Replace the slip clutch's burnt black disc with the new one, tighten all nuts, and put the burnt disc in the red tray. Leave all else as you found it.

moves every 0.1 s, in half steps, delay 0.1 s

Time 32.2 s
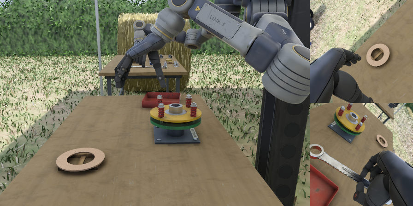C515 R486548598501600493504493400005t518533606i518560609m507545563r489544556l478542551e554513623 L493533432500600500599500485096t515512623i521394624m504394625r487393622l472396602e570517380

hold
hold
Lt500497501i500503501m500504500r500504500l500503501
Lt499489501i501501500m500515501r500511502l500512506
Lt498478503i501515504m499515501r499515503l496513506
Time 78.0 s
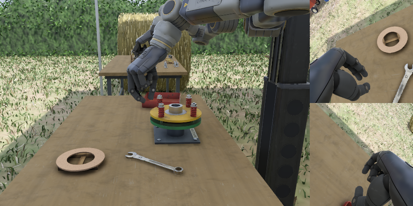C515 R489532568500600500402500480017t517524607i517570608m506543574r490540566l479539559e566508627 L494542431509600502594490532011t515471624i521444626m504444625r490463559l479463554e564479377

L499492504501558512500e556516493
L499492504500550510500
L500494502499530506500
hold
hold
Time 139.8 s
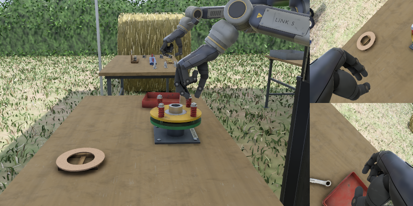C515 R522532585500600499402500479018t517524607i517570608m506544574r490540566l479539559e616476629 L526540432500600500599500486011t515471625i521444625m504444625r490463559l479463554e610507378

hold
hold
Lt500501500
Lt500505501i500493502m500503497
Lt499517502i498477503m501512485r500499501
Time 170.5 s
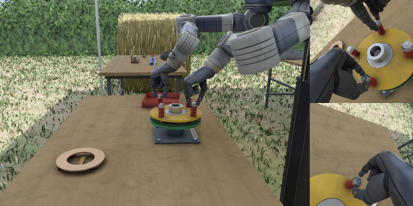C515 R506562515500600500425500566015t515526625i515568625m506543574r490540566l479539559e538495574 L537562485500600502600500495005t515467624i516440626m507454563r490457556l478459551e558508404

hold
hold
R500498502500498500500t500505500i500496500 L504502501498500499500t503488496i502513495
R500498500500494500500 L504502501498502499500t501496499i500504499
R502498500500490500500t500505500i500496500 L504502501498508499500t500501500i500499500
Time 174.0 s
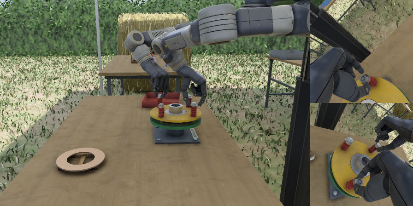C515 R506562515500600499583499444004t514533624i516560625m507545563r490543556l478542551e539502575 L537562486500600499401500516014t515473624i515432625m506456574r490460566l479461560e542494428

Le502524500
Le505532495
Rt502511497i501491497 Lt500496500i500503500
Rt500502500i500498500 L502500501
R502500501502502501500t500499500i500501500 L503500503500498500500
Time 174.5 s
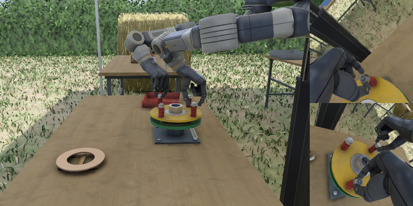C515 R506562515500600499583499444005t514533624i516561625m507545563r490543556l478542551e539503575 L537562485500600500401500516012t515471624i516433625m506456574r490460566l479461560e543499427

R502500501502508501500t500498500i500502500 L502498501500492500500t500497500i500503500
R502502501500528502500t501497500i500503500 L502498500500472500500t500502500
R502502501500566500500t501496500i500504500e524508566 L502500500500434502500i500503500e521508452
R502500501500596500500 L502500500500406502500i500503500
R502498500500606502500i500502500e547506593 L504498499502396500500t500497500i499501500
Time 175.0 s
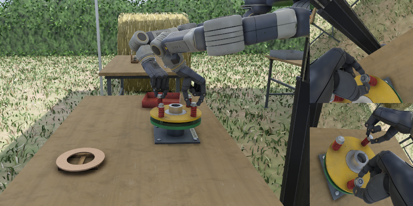C515 R506562515500600500558500419012t514528624i516566625m507545563r490543556l478542551e542504583 L537562486500600499402499481010t515472624i516436625m506456574r490460566l479461560e545500422

R502496500499602502500 L504498499502398500500t500492498i500505498m500500498r500500498l500499498
R502496500498592500500t500499500e538474565 L502498500500408500500m500500497r500500497l500500498
R502498500498584500500i500499500m500499503r500499502l500499501e523446544 L502500500500416500500t501492498i501505498m500500497r500500497l500500497
R502500500500574500500 L502500500500428500500i501504499m500500497r500500497
R502498500500562500500m500499503l500499501 L502500500500440500500t503492498i501505499m500500497l501499498
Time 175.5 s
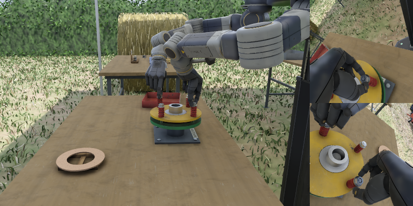C515 R506562515500600501474501404014t514527624i516567625m507544564r490543557l478541551e553498603 L537562486500600500453500412005t513468623i516440624m506456571r490460563l479461557e560505401

R502498500500556500500m500500502r500500502l500500501e495438495 L502500500500446500500t503491498i500506499m500500497r500499498l501499498
R502500500498554500500l501500502e489424482 L502500500500448500500t504490498i501507498m500500497r500499498l500499498
R504500499498552500500r500499501 L504500499500448502500t504489497i501508497m500500497r500499498l500500498
R504498499500554500500 L504500499500446500500i501508498m500500497r500499497l500500498
R502498500500556500500 L502502501500446500500t504487496i501510497m500500497l500499498
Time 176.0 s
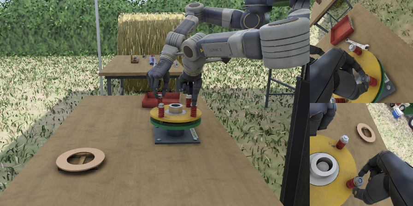C515 R506562515500600500429500429014t514527624i516567626m507544567r490542559l479541554e552481601 L537562486500600500504500400004t514467624i516440624m506456566r490459559l479460554e569503392

R500498502500556500500 L504502501500446500500t504486496i502513496r499499498l500499498
R500498502500560500500 L504502501498442500500t504485495m500499498r499499498e509498494
R500498500499568502500 L504502501498434499500t504484495l500499499
R501498498499572502500e469526450 L504502501500430498500r500499499
R502500500500578500500m500500502r500500502l500500502 L504502501500422500500
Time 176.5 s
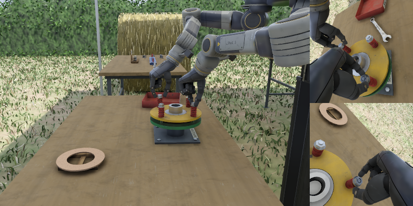C515 R506562515500600500402500481014t514527624i516566625m507544567r490541559l479541554e547487596 L537562486500600500557500418004t513467624i516440624m506455563r490457556l478458551e573502389

R500498500500586500500i499500500m500499503r500499504e463522423 L504502501498412500500
R502498500500594500500m500499504r500499505 L502502501498404500500e461578567
R502500501500602498500i500501500m500499503r500499503l500500502 L502502501498398500500
R504502501500580498500m500500502r500500502 L502502501498418500500
R504502501502538500500m500500502r500500502l500500502 L502502501498460499500t506485495
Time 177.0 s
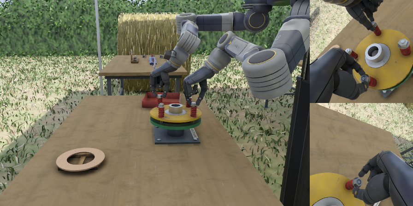C515 R506562514500600499421500561013t514527624i515567626m507542571r490540564l478541557e538493576 L537561486499600501599501489004t513466624i516440625m506455563r490457556l478458551e566521402

R502498501502510500500t501500500
Rm500501502
Rl501499502
Rt500505500i500495500 Lt503492498i501507498
Lt499500500i500501500
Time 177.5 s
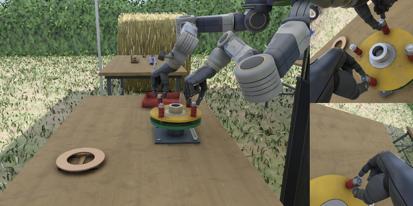C515 R506562514500600500427500569014t515527624i516568626m507543573r490540566l479540559e537495571 L537561485500600501600500499004t515467624i516440625m506455563r490457556l478458551e563525408

R501500504498496500500t500505500i500494500 L503502503498504499500t500501500i500498500
R503500503500488500500t500504500i500499500 L504502501498510500500t500502500i500497500e500488490
R502500501500464500500t500504499i500495499e505482530 L502502501498534500500t501503500i500497500
R502500500500428500500t501507498i501492498m500500498r500500498l500500498 L502502500498574499500e542450428
R502500501500408500500t500506498m500500497r500500497 L502500500500594498500t500502500i500498500
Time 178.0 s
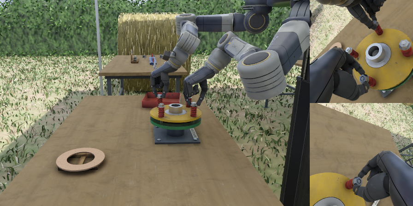C515 R506562515500600500414500552007t515532625i515563626m507543574r490540566l479540560e538494574 L537562486500600500598500479010t514470624i516436625m506455563r490457556l478458551e564522404

R504500501500406500500t499508498i501492498l500500497 L504498499500594500500i500499500
R504500501500412500500t499509498i501491498m500500497r500500497e535482578 L502500500500588500500t500502500m500501502r500501502l500501501e522418456
R502502501500420500500i502490497l500500498 L500500500502580500500i500501500e500400475
R502502501498430500500t499509497i502489496m500500497r500501498l500501498 L498498500502570500500t500501500
R504502501500434498500e526476539 L498496499502564501500m500500502r500500501l501500501
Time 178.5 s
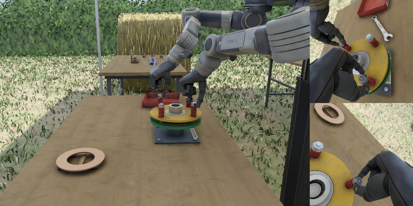C515 R506562515500600501404500473005t516533624i516561626m507543569r490540562l479540556e546487594 L537562486500600499551499414012t514472624i516435625m506456565r490458558l478459552e572500389

R504502501500440498500t500510497i502488497m500501498r500501498l500501498e517464519 L500498500502560501500r500500502l501500502
R504502501500446498500e512458507 L500498500500554500500t501501500i500499500m500499504r500502503e488514511
R504502501500450498500 L502498501500550500500i499498500m500499504r500502504l501503503e481514515
R504502501500452500500t500510497i502486495m500500499r499501498 L504498501500550500500m500499504r500502504l501502503
R503502503500452500500 L502498501500550500500m500500502l500501503
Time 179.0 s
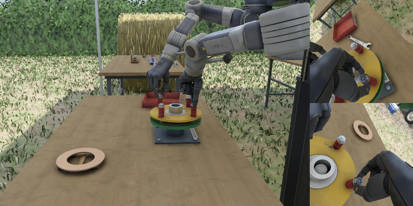C515 R506561515500600501431500428005t515534624i516562626m507544567r490541559l478541554e551478600 L537562485500600500501500400014t515473624i515433625m506455569r490460562l479461555e568497391

R502502501500450498500e507562521 L502500501500550500500m500500502r500500502l500500502e474522527
R502502501500450498500t500512496i502486495m500500499l500500499e508594523 L502500501500550500500m500500502r500500502l500500502
R504502501500448498500t501514495i503485495m500500498e507602511 L502500501500550500500
R504500501500440500500e502606491 L502500501500558500500m500500502r500499501l500500501
R502502501500424500500t501516495i503483494r500501498l500501499 L502500501500576500500r500499501
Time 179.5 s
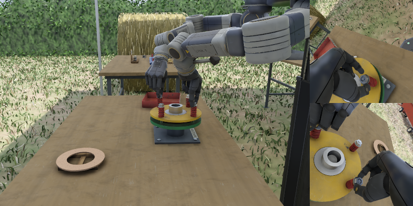C515 R506561515500600500473500404004t515534624i516561625m507544565r490542558l478541553e553494604 L537562486500600500453500412014t515473624i515433625m506455572r490461565l478461559e562502398

R504502501502412500500t501513496i501485495m500501499 L502500501498590500500m500501501e441496572
R504502501502402500500t501511497i501487496 L502498500498598500500m500501501
R502502501502396500500t502513496i502485495m500500499l501500499 L502498500500602500500e445484587
R502502501502394500500t503515495i503483494 L502500500500604500500
R504502501502402500500t503516495e456476397 L502500500500596502500e464482581
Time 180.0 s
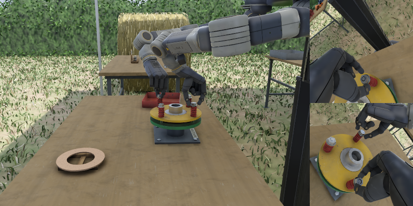C515 R506561515500600500557500418005t514534624i515561625m507545563r490543556l478542551e545505589 L537562486500600500402500481014t515473624i515433625m507456574r490460566l478461559e547501417

R504500501502442500500 L502498501500556500500
L502498501498518500500
hold
hold
Rt503512496i502489496 L504500499500492500500t500497500i500504500
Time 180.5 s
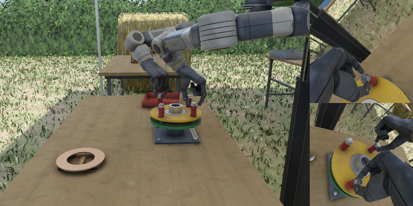C515 R506561515500600499582499443005t514533624i516560625m507545563r490543556l478542551e539502576 L537562486500600500401500517014t515473624i515433625m507456574r490460566l478461559e543498428

Rt501504499i501497499 L503500497500486500500
R502500501500506502500t500499500i500501500 L502500500500484500500t500497500i500504500
R502502501500518502500t500498500i499502500 L502500501500478500500t500497500i500504500
R502502501502554501500t500497500i499503500e519508551 L502500501500446502500t500502500i500499500e517508459
R500502502502590500500t501496500i500505500m500500501 L502500500500414502500t501495499i501506498r500500499
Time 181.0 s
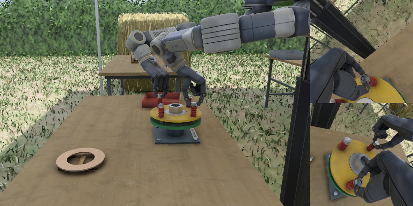C515 R506562514500600499576500434008t513530624i515562625m507545563r490543556l478542551e540503578 L537562486500600500400500498009t515470624i515437625m507456574r490460566l478461559e544499425

R500500502500604500500t502496500i500505500m500499505r500498504l500499501e546508596 L501498498500400500500m500500498r500500497l501499498e548512416
R500498500500606502500i500504500m500499504r500499504l501498505 L502498500502398500500t501494499i501506499m500500497
R502498500500598502500t501499500i500502500m499500506r500499507l500499504e542482570 L502498500502406500500t501494499i501506499m500500497r500500497l501499498e554508427
R501496498499586502500i500499500m499500506r500499505l501498504e529456551 L502500500500416500500m500500497r500500497l500500498
R502498500498576500500m500500502r500499505l500499504e516436533 L502500500500426500500t501493499r500499498l500500498
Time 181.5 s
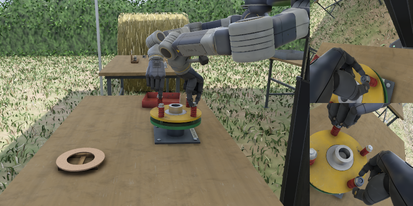C515 R506562515500600501492501400015t515526624i515569625m506544569r490541562l478540555e551502600 L537562486500600500440500420006t515469624i516440625m507456571r490460563l479460557e556502404

R502500500498566500500m500500502r500500502l500499504 L502500500500436500500t501492498i500506498m500500498
R502498500498556500500m500500502r500500502l500500502 L502500500500446500500t502491498i500507498m500500498r500499499
R502498500500552500500e490430486 L502500500500448502500t503490497i501508498m500500498r500499498l500499499e528484473
R502500500500554500500m500500502 L502500500500448502500t503489497i501509497m500500498l500499498
R504498499500554500500 L501500498500448500500t504487497i502510497m500500498r499500498e515454484
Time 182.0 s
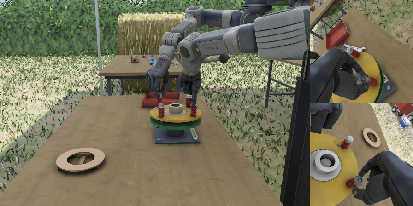C515 R506562515500600501439501421014t515526624i515568625m506543573r490540566l478539559e553484603 L537562486500600500493500400005t514468624i516440625m507456568r490458560l479460554e567499393

R502498500498554500500 L502502500500448500500t504487496i502512496m500500498e504438491
R500500502498556500500e488520486 L502502500500446500500t503486496i502514496m500500498r500499498l500499499
R500500500500558500500 L504502499500446498500t503485495i502515495l500499499e500472502
R500496498500560500500 L504502501500444498500t504484495i503516495m500499498r500499498l500499498
R501498498500560500500 L504502499500442500500e515576492
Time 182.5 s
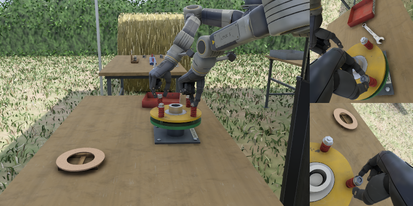C515 R506562515500600500407500463014t515526624i515568625m506543574r490540566l478539559e549483598 L537562486500600500542500409004t514467624i516441625m507456565r490457557l478458552e569487391

R502500500500562500500 L504502499498438500500
R502498500500576500500e467522440 L504502499498424500500
R502498501500590500500 L504502501498410500500
R502500501500598500500e466528412 L502502501498402499500
R502500500502600500500 L502502500498400499500t507484495i501516494m500500499
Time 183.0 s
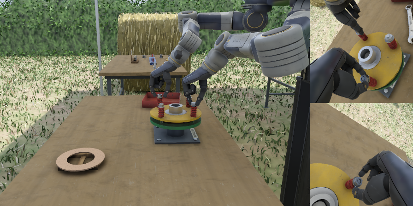C515 R506562515500600499406500534014t515526624i515567625m506543574r490540566l478539559e541490584 L537561486500600501591500459004t513467624i517440626m507455563r490457556l478458551e568507394

R502498500502570500500 L504502499498430500500
R504500501500528500500 L504502501498470500500
R505500503
hold
hold
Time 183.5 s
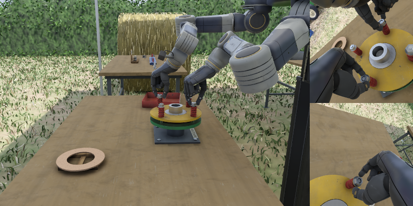C515 R507562515500600500427500569014t515526624i515567625m506543574r490540566l478539559e537495571 L537561486499600501600501499004t516467624i516440625m507455563r490457556l478458551e560519407

hold
hold
R500500502
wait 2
R502498501500498500500t500502500i499498500 Lt503486495i502513495
R502498500500496500500t500505500i500496500 L504502501498502499500t501494498i501506498
R502498500500492500500i500495500 L504502501498508499500t500501500i500499500
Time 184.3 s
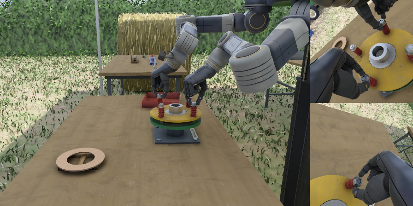C515 R506562515500600500426500568013t515527624i515566625m506543574r490540566l478539559e538495572 L537561485499600500600501499004t516467624i516440625m507455563r490457556l478458551e560519407

R502498501500480500500t500504500i500495500e503488512 L502502501500518498500t500502500i500499500
R500498502500446500500t500501500i500498500 L502502501500554498500t501503500i500498500
R502500500500414500500t501506498i501493498m500500499r500500499e520472573 L504502501500588500500t501504500i500497500
R504500501500406500500m500500497r500500497l501501498 L504502499500596500500t500506500i500495500m500501504r500501502l501502502e550426426
R503498503500408500500t500508498i501493498 L504500499500592500500t499504500i500495499r500503504l500501503
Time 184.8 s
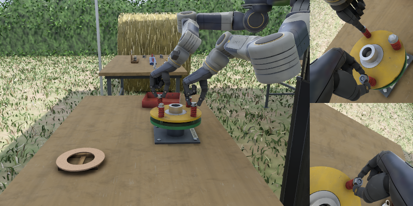C515 R506562514500600500403500526007t516531624i515562625m506543573r490540566l478539559e540491581 L537562486500600500588499453011t516471624i515435626m507455563r490457556l478458551e566511397

R503500503500418500500i501491498m500500497r500500497l500500497e535478570 L502498500500582500500m500500506r500502506l501502505e512408474
R502500501498432500500t499508498i502490497m500500497r500500497l500500498 L500496500502568500500t499500500i499500500m499500506l500501504e494406493
R502500501498440500500t499509498i502489497m500500497l500500498 L498496499502560500500m499500506
R504500501500442500500t499511497i502488496m500500497r500501498l500501498e522474532 L498498499502558501500m500500502r500500502l500500502
R504500501500444498500i502487496m500500497r500501498e513460511 L500498500502554501500i500501500m500500502r500500502e493508506
